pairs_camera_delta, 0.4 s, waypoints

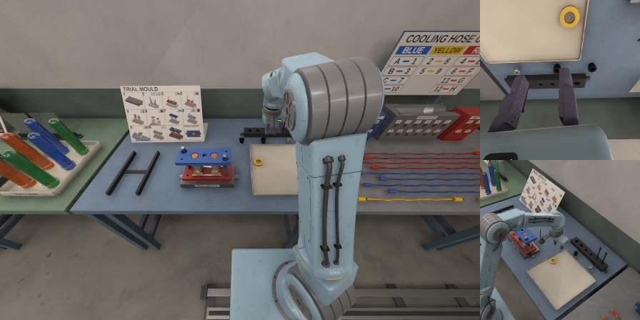R 116 -119 657, 1 60 80, -99 14 -10, 40. Base. Head 0 47. Camera 617, 0 -68 -73

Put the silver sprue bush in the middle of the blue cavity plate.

position x=+92 y=-53 z=+100 rotation rx=-3.3 ry=-8.3 rz=-10.0 | head pan=-0.1 tilt=+0.0
